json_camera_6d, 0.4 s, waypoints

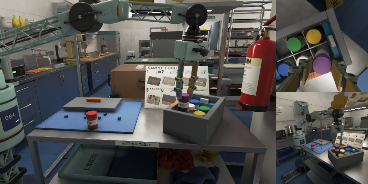R 225 2 858, -3 93 37, -91 13 -40, 53. Base. Camera 1302, -2 -96 -28
{"arm": {"position": [0.225, 0.002, 0.858], "rotation": [0.414, 0.353, -0.839, -0.910, 0.127, -0.396], "gripper": 0.053}, "base": [0.000, 0.000, 0.000]}

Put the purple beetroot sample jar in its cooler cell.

{"arm": {"position": [0.226, 0.058, 0.874], "rotation": [0.415, 0.348, -0.841, -0.909, 0.133, -0.394], "gripper": 0.044}, "base": [0.000, 0.000, 0.000]}
